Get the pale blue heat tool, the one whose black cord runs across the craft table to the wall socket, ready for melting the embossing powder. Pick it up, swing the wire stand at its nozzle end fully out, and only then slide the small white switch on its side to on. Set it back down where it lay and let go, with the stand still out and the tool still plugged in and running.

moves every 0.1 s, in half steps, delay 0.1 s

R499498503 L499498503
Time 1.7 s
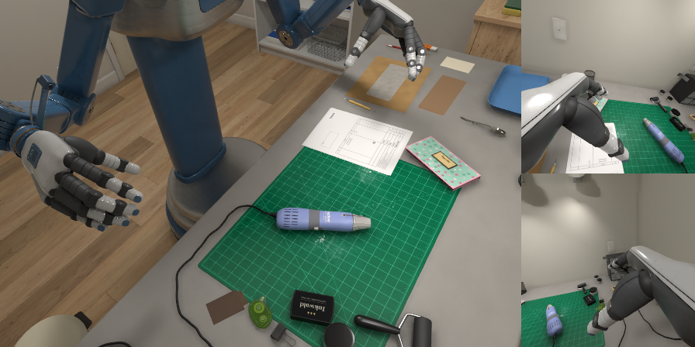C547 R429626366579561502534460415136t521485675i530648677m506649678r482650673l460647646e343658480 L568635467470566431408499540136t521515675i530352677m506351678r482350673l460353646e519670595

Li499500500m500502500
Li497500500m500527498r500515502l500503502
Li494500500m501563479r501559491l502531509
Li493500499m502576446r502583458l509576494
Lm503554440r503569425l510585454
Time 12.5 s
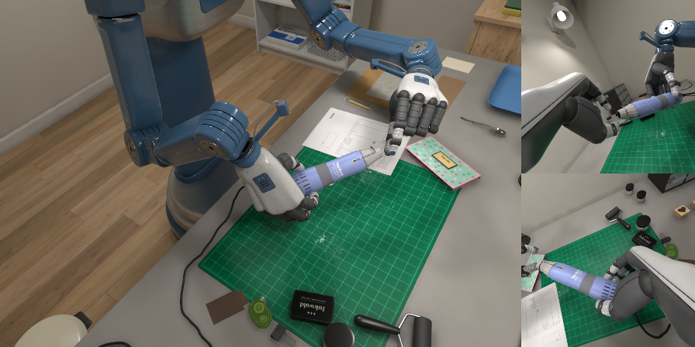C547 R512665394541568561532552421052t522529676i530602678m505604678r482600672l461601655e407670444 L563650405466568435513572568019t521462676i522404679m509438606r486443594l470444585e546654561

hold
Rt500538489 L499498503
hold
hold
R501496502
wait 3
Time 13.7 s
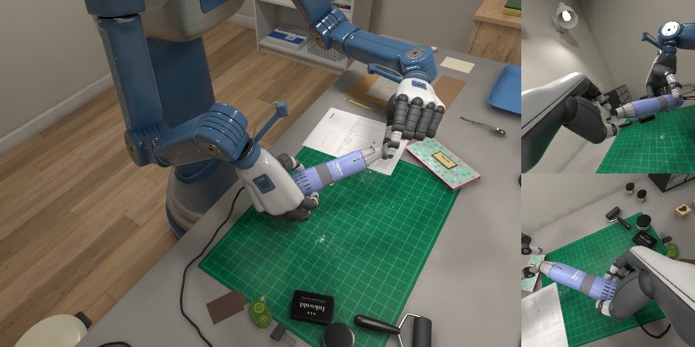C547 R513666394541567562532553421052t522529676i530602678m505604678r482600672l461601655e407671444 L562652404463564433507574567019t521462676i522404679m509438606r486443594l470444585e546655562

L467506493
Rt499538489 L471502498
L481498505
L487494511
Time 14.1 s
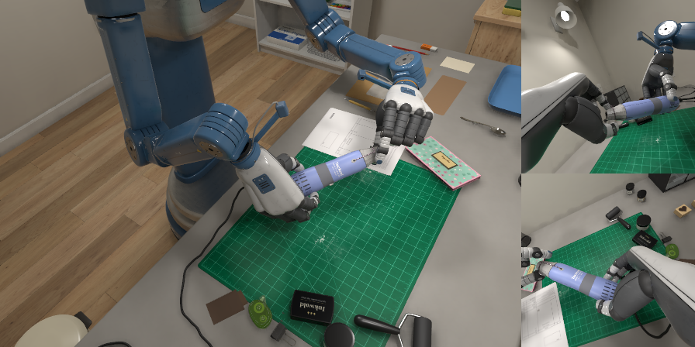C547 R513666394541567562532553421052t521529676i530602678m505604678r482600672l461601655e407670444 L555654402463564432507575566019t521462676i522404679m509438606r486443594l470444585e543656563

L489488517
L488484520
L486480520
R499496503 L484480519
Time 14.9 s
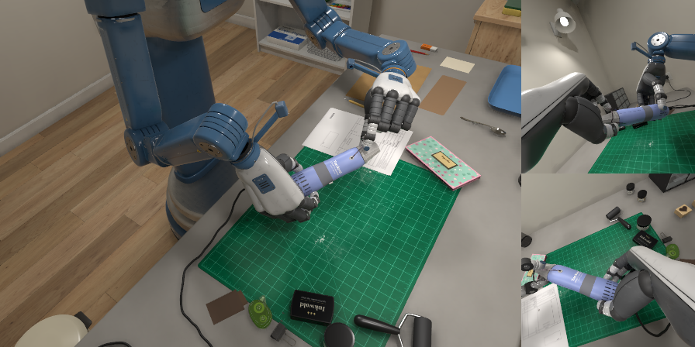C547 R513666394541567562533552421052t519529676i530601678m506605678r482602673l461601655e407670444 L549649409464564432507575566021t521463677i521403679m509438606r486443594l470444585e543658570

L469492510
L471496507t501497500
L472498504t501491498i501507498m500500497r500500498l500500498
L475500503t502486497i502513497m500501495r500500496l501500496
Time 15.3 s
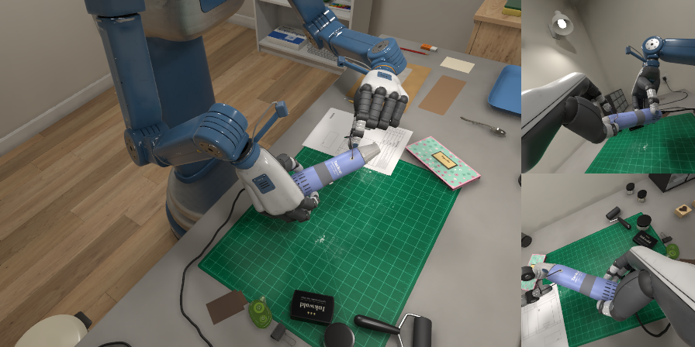C547 R513666394541567562533552421052t519529676i530602678m506605678r482601673l461601655e407670444 L543648410464564432507575566020t521462677i521404678m509438606r486443594l470444585e541659572

L479500502t502486497i502513497r500500496
L485500499t501492498m500500495r500500496l501499496
L489498500t501499500i500501500m500500495r500500496l501499496
Rt505538490 L492500501t501502501i499498501r500499496
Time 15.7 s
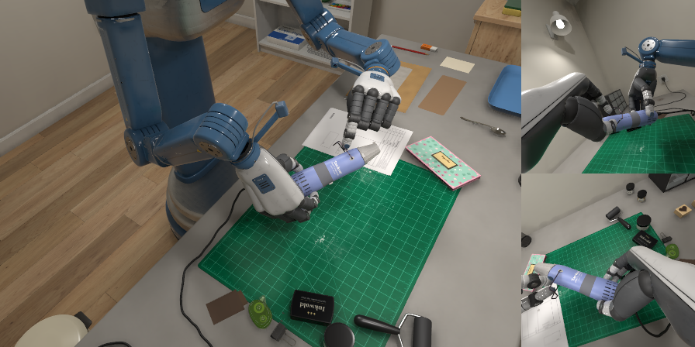C547 R512666394541567562533552421052t519529676i530602678m506605678r482601673l461601655e407670444 L539648410464564432507575566006t521453675i523413676m509438599r486443589l470444580e540660573

Lt501503501i499497501m500500496r500499496l500499497
Lt501504501m500499497
Li499497500m500499499r500498499
Lt502500500i499500500m500500502r500499501l501500501
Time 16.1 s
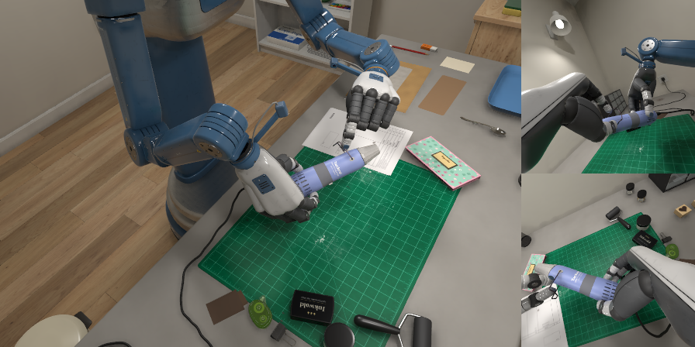C547 R512666394541567562533552421052t519529676i530602678m505604678r482601673l461601655e407670444 L538648410464564432507575566011t520456676i522410677m509438594r486442584l469442576e540660573

Lt502500500m500500504r500500503l501501503
L497498503t502506501i499496501m500503507r500504506l501504505
L497492508t503511501i500493501r500503505l501503505
L499486515t503516501i500490500m499501505r500501504
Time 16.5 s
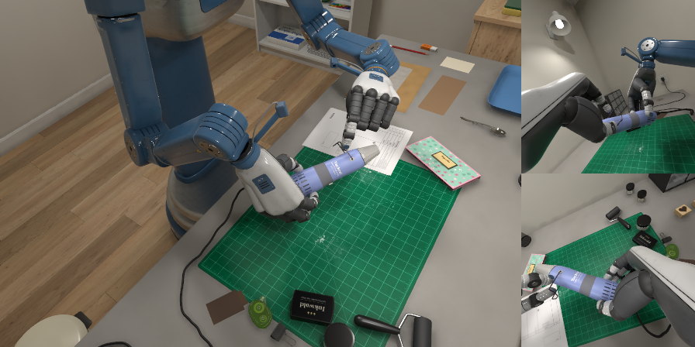C547 R512666394541567562533552421052t519529676i530602678m506604678r482601673l461601655e407670444 L538648410463564432507575566014t519459676i521407678m509440600r486444589l470445580e540660573

Rt506538490 L503480525t504517500i500489500l500499502
L507474529t502514500i500489500m500499502r500499502
R498496505493504498500 L504472526507498502500t500505500m500498502l500499502
R498496507483506496500 L496474519515496501500t498499500i500497500r499499502
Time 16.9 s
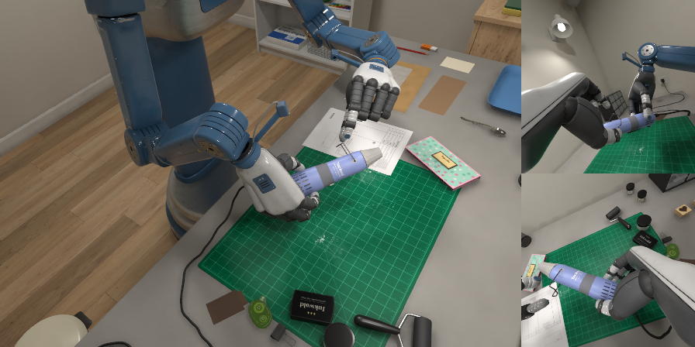C547 R513666394542567561532552421052t523530676i530602679m506604678r482600672l461601655e407670444 L539644415464564432506574567040t523478677i522394678m509440604r486444592l470445583e541660577

R497498510474506495500t502538489i499476494 L488484502522494500500
R495500510469506493500 L482494486528492500500t499498500
R496502512464508490500 L480500476532490499500
R495502515459510488500 L479500474531490497500
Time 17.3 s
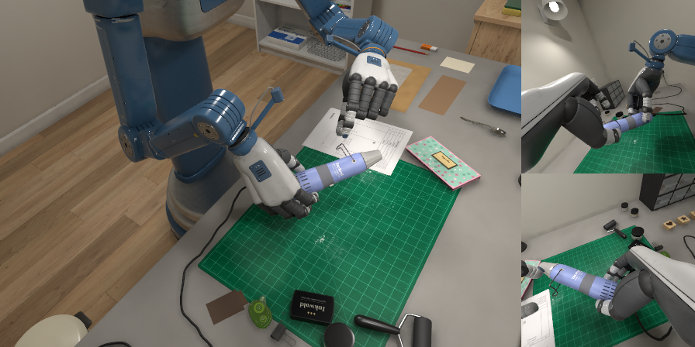C547 R512666395547577544530533411052t523530676i529602679m505604678r482599672l461601655e401672450 L537643414466575443502561579040t521476677i522392678m509438605r486443594l470445585e547656575

R496502517454512488500e437508565 L480500476531488497500
R496504517454512488500t501538489e420498548 L481500477532488499500
R496504519456512487500e427496556 L480500476532490499500
R496506519456510487500e437494559 L479500474531490497500e526460434
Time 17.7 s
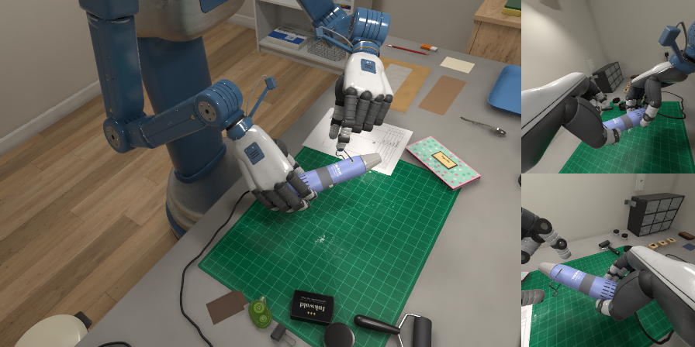C547 R512668396555583513523499403052t522530676i529602679m505604678r482599672l461601655e386673462 L533644409470587460495540591039t521476677i522392678m509438605r486443594l470445585e549653562

R498506518459510488500e443492552 L480502476529490497500e539448440
R499506515463510488500e460494558 L486502480527490498500e528452440
R499506513469508491500e471494548 L486500482525492497500
R498504511476504492500e474494523 L485500484521494498500
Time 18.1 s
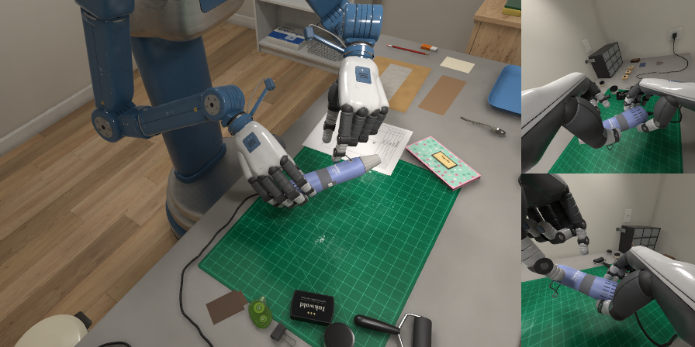C547 R512669397560579484515470406052t522530676i529602679m505604678r482600672l461601655e374672474 L529646404473594478488519597039t521476677i522392678m509438605r486443594l470445585e554644548

R498502507487502494500e485496506 L488500485516494498500
R500500504 L490500491514496497500
L494496496508498499500
hold
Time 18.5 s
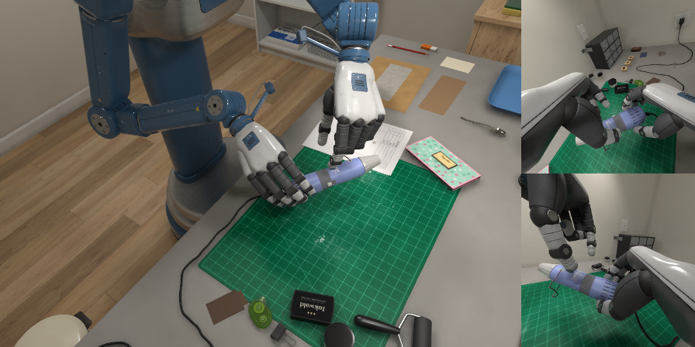C547 R512670397561575476513461409052t522530676i529602679m505604678r482600672l461601655e371671478 L526647402474596489485507599039t521476677i522392678m509438605r486443594l470445585e554639538

Rt501538489
hold
L499500503
L497518497501504502500
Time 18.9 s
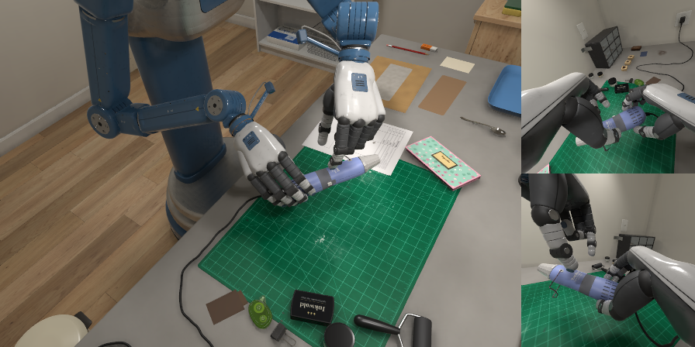C547 R512670397562575477513461409052t521530676i529602679m505604678r482600672l461601655e370671478 L526647402474596489484507599039t521476677i522392678m509438605r486443594l470445585e554639537

L495534491501508504500
L489546489501508502500
L485550489
L486548491
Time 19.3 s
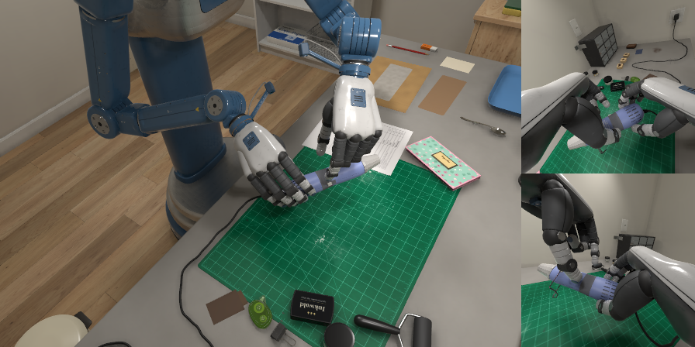C547 R512670397561575477513461409052t521530676i529602679m505604678r482600672l461601655e370671478 L525655399472596492489505599039t521476677i522392678m509438605r486443594l470445585e553640537

L490542497
L495530508
L496516517
L500506517
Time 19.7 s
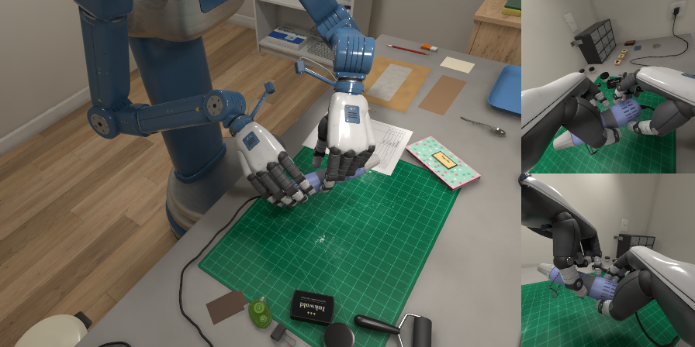C547 R512670397562575477513461409052t521530676i529602679m505604678r482600672l461601655e370671478 L523664399472596492489505599039t521476677i522392678m509438605r486443594l470445585e549643538

L502500512
L510498509
L514496509
L517496511
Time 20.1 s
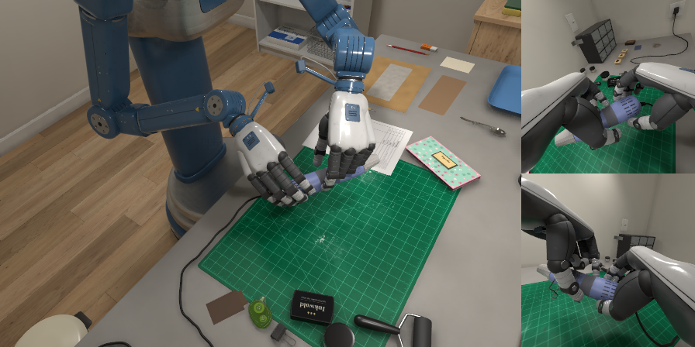C547 R512670397562575477513461409052t521529676i529602679m505604678r482600672l461601655e370671478 L524664401473596491489506599040t521476677i521390678m509438605r486443594l470445585e550644541

L515494511i500503500
L514494509
L511496506
Li499504499
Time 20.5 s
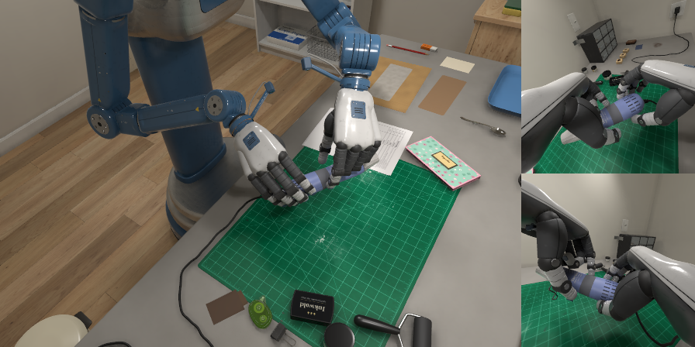C547 R512670397562575477513461409052t520529676i529601679m506604678r482600672l461601655e370671478 L527664402472596491489506599040t521476677i522390678m509438605r486443594l470445585e551644542

L503496503
Li499505499
Li500505500
L499496503
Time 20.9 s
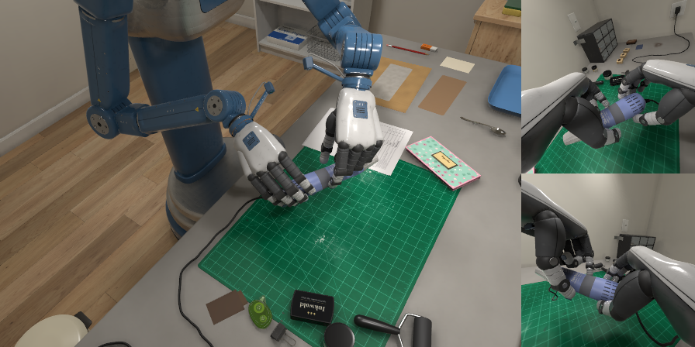C547 R512670397562575477513461409052t519529676i529601679m506604678r482600672l461601655e370671478 L528663402472596491489506599040t521476677i521391678m509438605r486443594l470445585e552643542

L501484497i501505500
Rt505539489i500478494r500496500 L502466493
L499442503
L503428518i500499500
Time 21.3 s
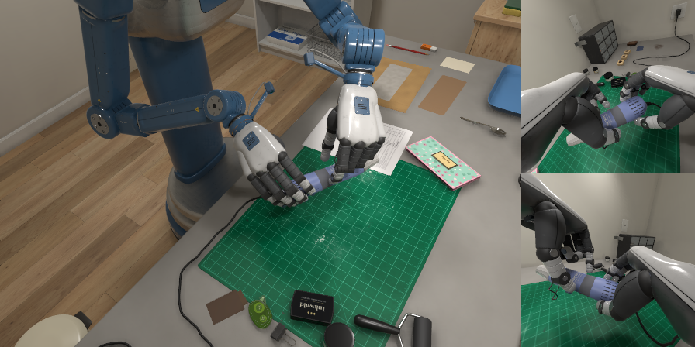C547 R512670397562575477513461409052t520529676i530601679m506604678r482600673l461601655e370671478 L528659401472596491489506599038t521476677i522395678m509438605r486443594l470445585e552642541

Rr501495499 L521424539i500497500
R499496503 L541430555
R498502501505504502500e511502489 L557438564
R494508496509510507500e521504481 L563446568
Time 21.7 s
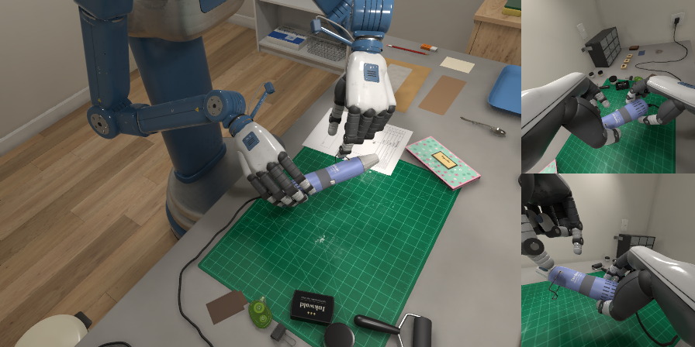C547 R512670397561576477512462408052t520529676i530601679m506604678r482600673l461601655e370671478 L534644410473596490488507599039t521476677i522392678m509438605r486443594l470445585e558638543

R492514490512516510500e530508473 L565450569
R491518488516520513500e544512476 L566450571
R488524485521526515500e552510463 L565450569
R486530482524528519500e561510457 L562452566
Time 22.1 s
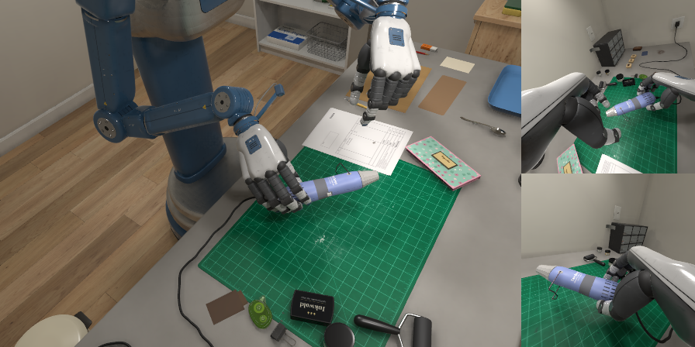C547 R510675395552583478503473404052t520529676i530601679m506604678r482600673l461601655e376672474 L549633424473596490488507599039t521476677i522392678m509438605r486443594l470445585e567634554

R486540482524526519500e555506449 L554460556503500501500
R491548487521522515500e545504457 L541468544
R492554490511514511500e525502482 L523480526
R494552496505506507500e506502500
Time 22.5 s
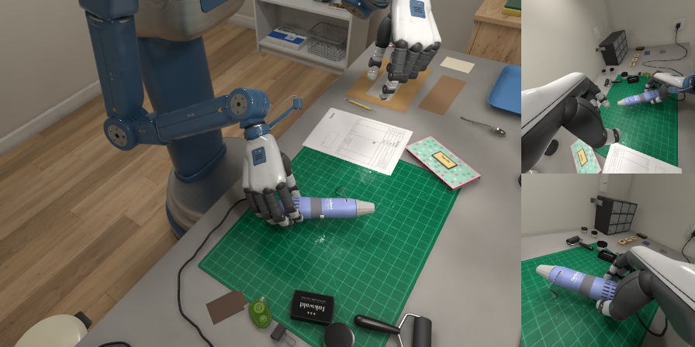C547 R507686391539591484487488402052t520529676i530601679m506604678r482600673l461601655e385674466 L559625435473596490488506599039t521476677i522392678m509438605r486443594l470445585e573630563

R496540501
R499528503t505539489r500495499 L496498501
R499514503
hold
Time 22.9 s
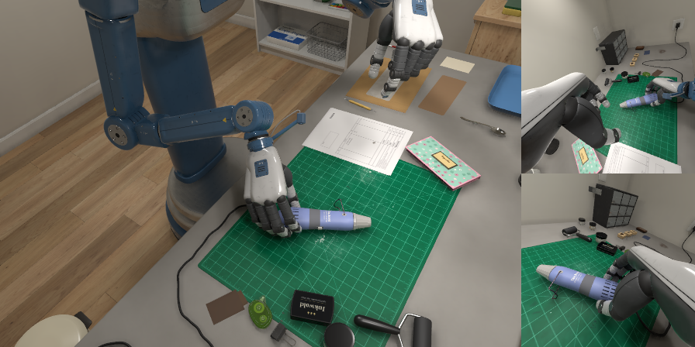C547 R506695391536592484486489402052t521529676i530601679m506604678r482600673l461601655e385674467 L559625435473596491488506599039t521476677i522392678m509438605r486443594l470445585e574629564

hold
L499498503
hold
hold
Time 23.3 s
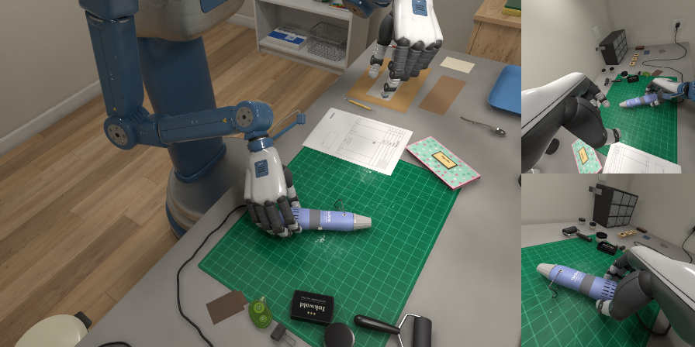C547 R506695391536592484486489402052t522529676i530601679m506603678r482599673l461601655e385674467 L560625435472596491488506599039t521476677i522392678m509438605r486443594l470445585e574629564

L498498501
hold
hold
L499498503
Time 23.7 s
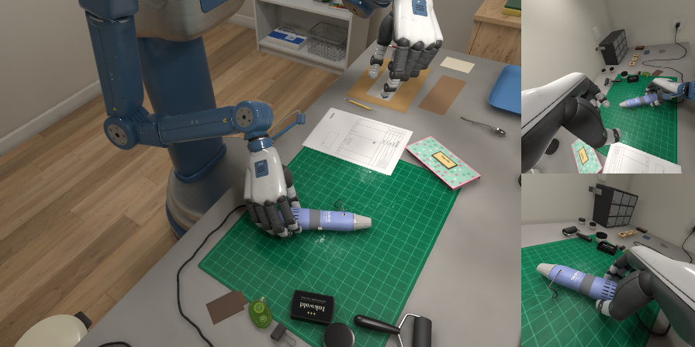C547 R506695391536592484486489402052t522529676i530601679m506603678r482599673l461601655e385674467 L559625435472596491488506599039t521476677i522392678m509438605r486443594l470445585e574629564

Rt502529493i499483496m500492498r500497500
Rt500510499i500494499m500497500r500499500
Rt500499500i500501500m500501500r500501500
Rl500501500
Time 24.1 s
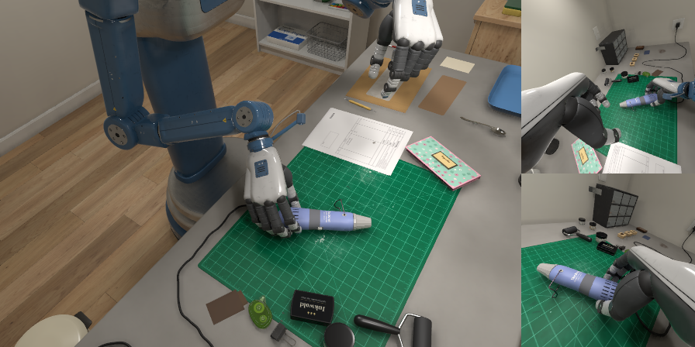C547 R506695391536592484486489402054t522528677i530602679m506604678r482599673l461601655e385674467 L559625435472596491488506599039t521476677i522392678m509438605r486443594l470445585e574629564

Ri500501500m500501500r500501500l500502500
Rt500500499i500501500m500501500r500501500
Rt500498500i500503500m500503500r500504500l500504500
Rt500494500i500508500m500507500r500509500l500509500
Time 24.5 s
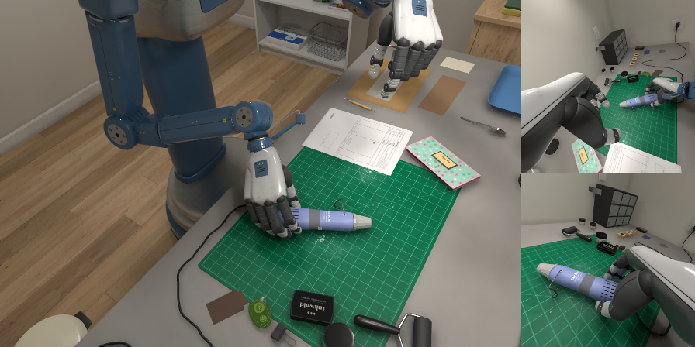C547 R506695391536592484486489402057t522526676i530604679m506606678r482601673l461602655e385674467 L559625435472596491488506599039t521476677i522392678m509438605r486443594l470445585e574629564

Rt500492500i500509499m500509500r500513500l500513500
Rt500491500i500510499m500510500r500513500l501513500
Rt500492500i500509500m500510500r500511500l501509500
Rm500506500
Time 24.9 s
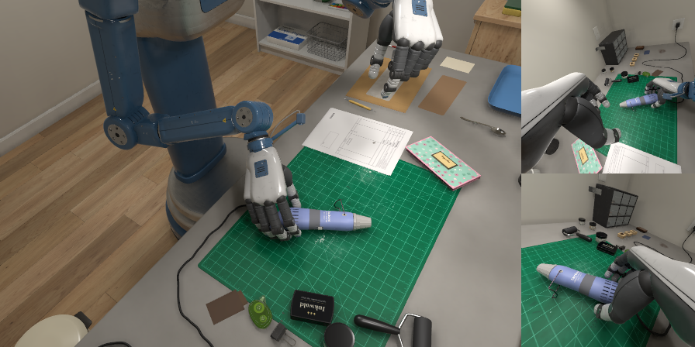C547 R506695391536592484486489402078t522517676i530615678m506617678r482616673l461618655e385674467 L559625435472596491488506599039t521476677i522392678m509438605r486443594l470445585e574629564

Rm500502500l500504500
Rm500499500
hold
hold
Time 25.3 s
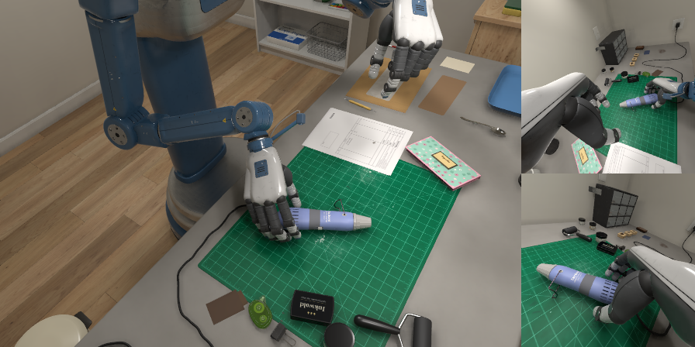C547 R506695391536592484486489402085t522513676i530620678m506620678r482620673l461623655e385674467 L559625435472596491488506599039t521476677i522392678m509438605r486443594l470445585e574629564

hold
hold
hold
R499482503
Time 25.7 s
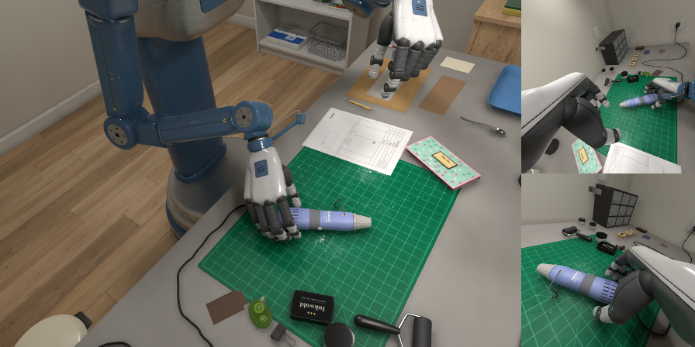C547 R506695391536592484486489402085t522513676i530620678m506620678r482620673l461623655e385674467 L559625435472596491488506599039t521476677i522392678m509438605r486443594l470445585e574629564

R498464501
R496444501e515500483
R493430503499500498500e515500479
R480416503499500496500e509498484
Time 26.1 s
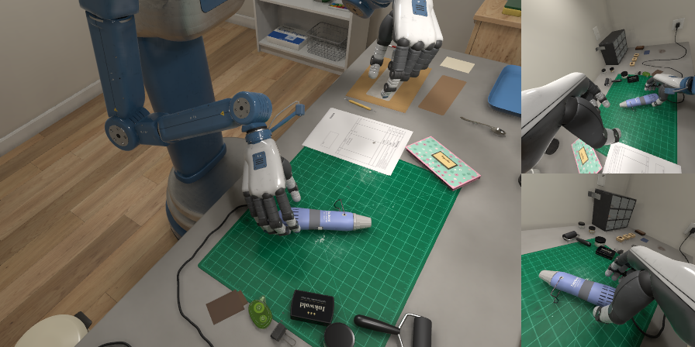C547 R506686391537592484485489402085t522513676i530620678m506620678r482620673l461623655e386674466 L560625435472596491488506599039t521476677i522392678m509438605r486443594l470445585e574629564

R465410505500502496500e501498487
R457410506500502494500e498498488
R457416506500502494500e498498488
R463428504500502494500e499498487
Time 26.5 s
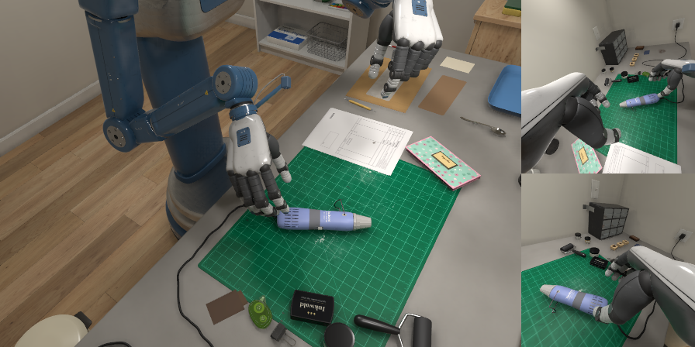C547 R499667392541590483484489402085t522513676i530620678m506620678r482620673l461623655e386673464 L559625435472596491488506599039t521476677i522392678m509438605r486443594l470445585e574629564

R472442504e504498488
R484468502499500498500e505500492
R496488501e506500493
Re505500496
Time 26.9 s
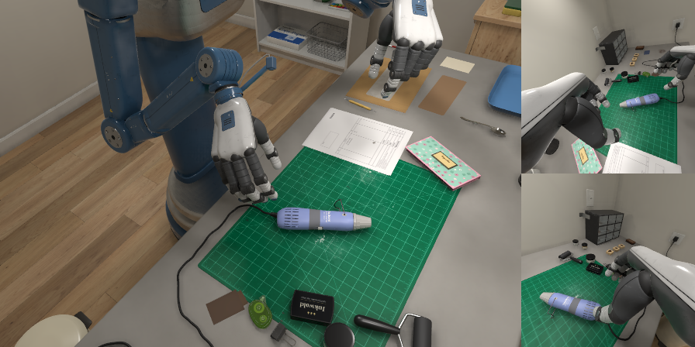C547 R494657393543588483483489402085t522513676i530620678m506620678r482620673l461623655e385673463 L559625435472596491488506599039t521476677i522392678m509438605r486443594l470445585e574629564

hold
hold
hold
hold
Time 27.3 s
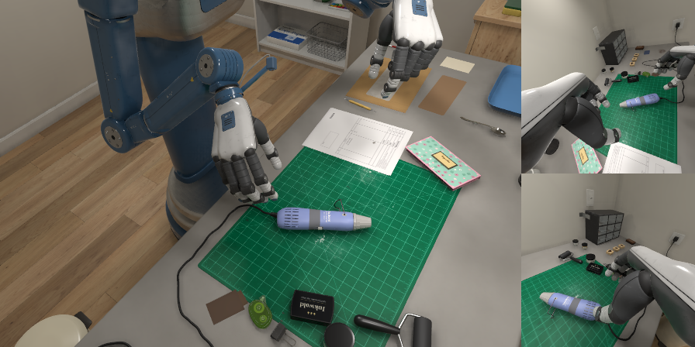C547 R494657392543588483483489402085t522513676i530620678m506620678r482620673l461623655e385673462 L559625435472596491488506599039t521476677i522392678m509438605r486443594l470445585e574629564

hold
hold
hold
hold
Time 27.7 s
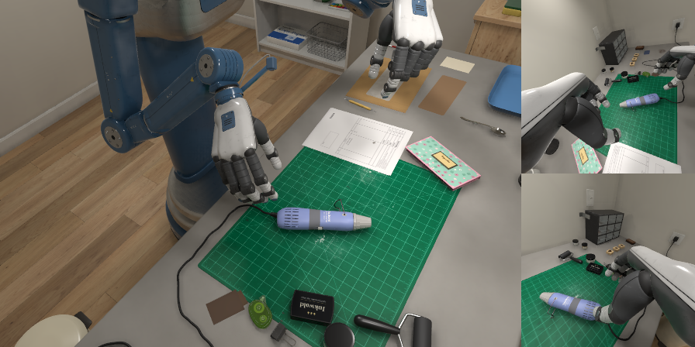C547 R494657392543589483483489402085t522513676i530620678m506620678r482620673l461623655e385673462 L559625435472596491488506599039t521476677i522392678m509438605r486443594l470445585e574629564

hold
hold
hold
hold
